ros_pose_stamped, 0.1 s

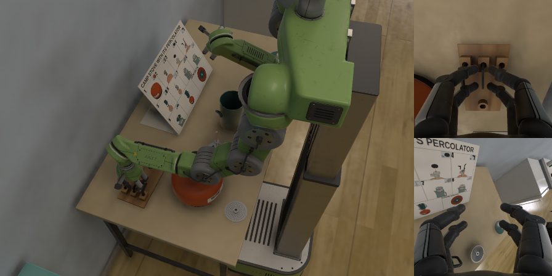R 354 -368 328, 26 -70 -67, -43 -70 57, 63, tips 18 -39 147, 18 40 147, -18 39 146, -18 -39 146. L 535 190 63, 0 0 -100, 99 -13 0, 16, tips 18 16 147, 18 -16 147, -18 -16 147, -18 16 147. Base. Camera 46 767 1382, 17 -53 -83, -96 -27 -3
right_pose: {position: {x: 0.3544, y: -0.3683, z: 0.3277}, orientation: {x: 0.899, y: -0.159, z: 0.208, w: 0.352}}
right_gripper: {position: 0.0628}
right_thumb: {thumb_x: 0.0184, thumb_y: -0.0392, thumb_z: 0.1465}
right_index: {index_x: 0.0184, index_y: 0.0396, index_z: 0.1466}
right_middle: {middle_x: -0.0184, middle_y: 0.0395, middle_z: 0.1464}
right_ring: {ring_x: -0.0184, ring_y: -0.0395, ring_z: 0.1463}
left_pose: {position: {x: 0.5348, y: 0.1904, z: 0.0627}, orientation: {x: -0.752, y: -0.660, z: 0.002, w: 0.001}}
left_gripper: {position: 0.0160}
left_thumb: {thumb_x: 0.0184, thumb_y: 0.0161, thumb_z: 0.1468}
left_index: {index_x: 0.0184, index_y: -0.0159, index_z: 0.1468}
left_middle: {middle_x: -0.0184, middle_y: -0.0159, middle_z: 0.1467}
left_ring: {ring_x: -0.0184, ring_y: 0.0160, ring_z: 0.1467}
base: {forward: 0.0000, left: 0.0000, turn_left: 0.000}

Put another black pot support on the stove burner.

right_pose: {position: {x: 0.3541, y: -0.3684, z: 0.3277}, orientation: {x: 0.899, y: -0.159, z: 0.208, w: 0.352}}
right_gripper: {position: 0.0629}
right_thumb: {thumb_x: 0.0184, thumb_y: -0.0389, thumb_z: 0.1466}
right_index: {index_x: 0.0184, index_y: 0.0391, index_z: 0.1461}
right_middle: {middle_x: -0.0184, middle_y: 0.0403, middle_z: 0.1464}
left_pose: {position: {x: 0.5351, y: 0.1904, z: 0.0616}, orientation: {x: -0.752, y: -0.660, z: -0.001, w: -0.002}}
left_thumb: {thumb_x: 0.0184, thumb_y: 0.0163, thumb_z: 0.1469}
left_index: {index_x: 0.0184, index_y: -0.0157, index_z: 0.1468}
left_middle: {middle_x: -0.0184, middle_y: -0.0157, middle_z: 0.1467}
left_ring: {ring_x: -0.0184, ring_y: 0.0158, ring_z: 0.1468}
base: {forward: -0.0001, left: -0.0001, turn_left: 0.000}
